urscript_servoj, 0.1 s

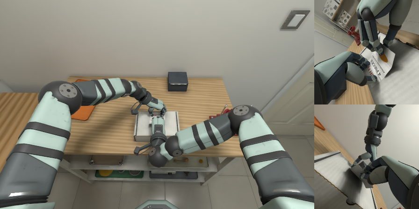R joints 79 12 58 110 8 98 -51, 490 4 103, 60 -2 -80, 80 -2 60, 0, tips 13 34 104, 18 44 105, 4 45 103, -11 41 101. L joints 97 9 43 64 8 -36 -95, 555 1 77, -1 -1 -100, -3 100 -1, 34, tips 12 -16 104, 18 -63 105, 3 -62 104, -11 -63 102. Torso joints 835. Base. Head 0 52. Camera 129 0 702, 62 0 -78, 0 -100 0
servoj([1.3830, 0.2159, 1.0208, 1.9269, 0.1393, 1.7152, -0.8942]) # right
rq_move(255) # right
set_thumb([0.013, 0.034, 0.104]) # right
set_index([0.018, 0.044, 0.105]) # right
set_middle([0.004, 0.045, 0.103]) # right
set_ring([-0.011, 0.041, 0.101]) # right
servoj([1.6912, 0.1522, 0.7514, 1.1182, 0.1378, -0.6251, -1.6568]) # left
rq_move(147) # left
set_thumb([0.012, -0.016, 0.104]) # left
set_index([0.018, -0.063, 0.105]) # left
set_middle([0.003, -0.062, 0.104]) # left
set_ring([-0.011, -0.063, 0.102]) # left
set_torso([0.835])
set_base([0.000, 0.000, 0.0000])
set_head([0.0012, 0.9003])

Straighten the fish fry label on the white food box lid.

servoj([1.3821, 0.2163, 1.0220, 1.9261, 0.1390, 1.7138, -0.8956]) # right
set_thumb([0.014, 0.041, 0.101]) # right
set_index([0.017, 0.039, 0.104]) # right
set_middle([0.004, 0.042, 0.102]) # right
set_ring([-0.010, 0.041, 0.101]) # right
servoj([1.6813, 0.1456, 0.7465, 1.1069, 0.1409, -0.6278, -1.6579]) # left
rq_move(143) # left
set_index([0.018, -0.064, 0.105]) # left
set_middle([0.003, -0.063, 0.105]) # left
set_ring([-0.010, -0.063, 0.102]) # left
set_base([0.000, 0.000, 0.0001])
